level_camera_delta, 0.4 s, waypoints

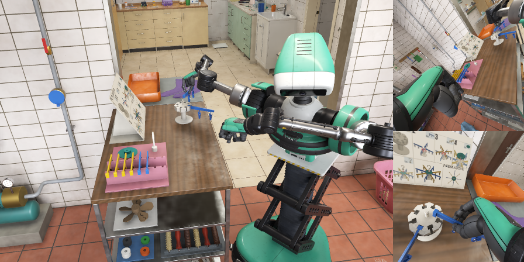R -80 757 1829, -10 95 -31, -94 2 35, 2, tips 15 38 124, 24 55 125, 6 54 125, -10 43 56, -22 41 51. L 97 601 980, -26 93 25, 69 36 -63, 0, tips 21 -44 80, 17 -48 124, 6 -44 74, -10 -40 66, -22 -39 60. Base. Camera 907, -2 49 87, 100 4 0

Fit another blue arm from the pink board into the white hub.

R502527507501500500498t502510497i499496498m500495497r500499500l501500501 L500500500t500500500i500499500m500501500r500500500l500500500 B500500500
